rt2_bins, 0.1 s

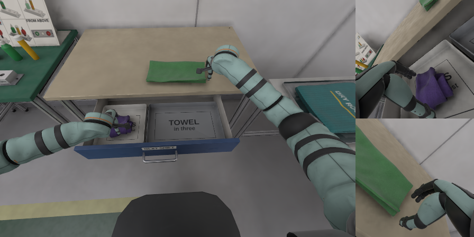R 669 -175 202, 21 -1 -98, 98 -8 21, 46, tips 12 10 105, 18 69 106, 3 69 105. L 483 245 89, 8 3 -100, -96 -27 -9, 78, tips 13 7 104, 17 -82 106, 3 -85 106. Base. Head -3 49. Camera 139 -3 630, 55 -3 -83, -5 -100 1

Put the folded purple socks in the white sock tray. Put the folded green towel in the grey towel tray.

0 128 128 128 128 128 128 107 128 128 128 128 128 128 128 128 128 132 126 142 129 130 114 5 128 128 128 128 128 128 128 128 128 128 128 128 128 128
